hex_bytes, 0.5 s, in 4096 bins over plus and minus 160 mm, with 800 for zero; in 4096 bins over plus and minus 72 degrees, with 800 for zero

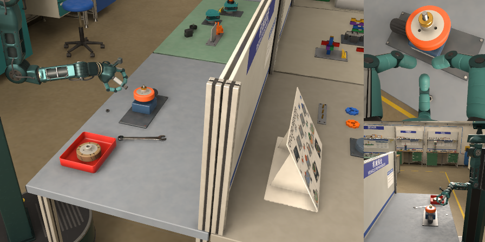R -253 925 1677, 65 74 20, -27 46 -85, 28, tips 0 -22 136, 19 11 136, -19 11 136. Base. Camera 1059, 1 55 83, 100 -2 0

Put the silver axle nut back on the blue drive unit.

51FA047D66C16B28B2CF4800800800800800800800800800800800800
